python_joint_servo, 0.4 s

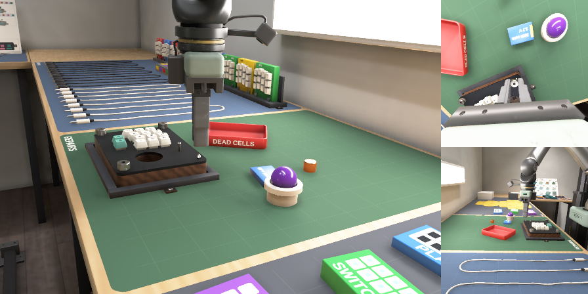R joints 110 39 47 111 -40 47 -113, 176 -457 62, 0 0 -100, -95 30 0, 15. Torso joints 481. Base. Camera -315 -247 235, 84 -42 -34, -43 -90 3
arm.servo_j([1.920, 0.683, 0.827, 1.945, -0.694, 0.822, -1.971])
arm.gripper.move(0.015)
torso.move(0.481)
base.move(0.000, 0.000, 0.000)

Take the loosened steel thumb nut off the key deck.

arm.servo_j([1.670, 0.724, 0.612, 1.748, -0.540, 0.837, -1.282])
arm.gripper.move(0.000)
